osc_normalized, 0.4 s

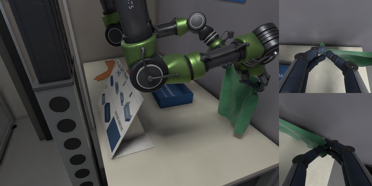R 591 -227 265, 61 1 -79, 42 -85 32, 0, tips 0 -8 145, 12 3 146, -12 4 146. L 590 -59 284, 61 -1 -79, -3 -100 -1, 0, tips 0 9 146, 12 -8 147, -12 -6 147. Base. Camera 0 -667 625, 23 81 -53, 95 -30 -4

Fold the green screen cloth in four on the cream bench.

[-0.194, -0.001, -0.122, 0.006, 0.031, 0.000, 1.00, 0.000, 0.000, 0.000, 0.000, 0.000, 0.000, 0.000, 0.000, 0.000, -0.200, 0.000, -0.115, -0.008, 0.047, -0.001, 0.99, 0.000, 0.000, 0.000, 0.000, 0.000, 0.000, 0.000, 0.000, 0.000, 0.000, 0.000, 0.000]
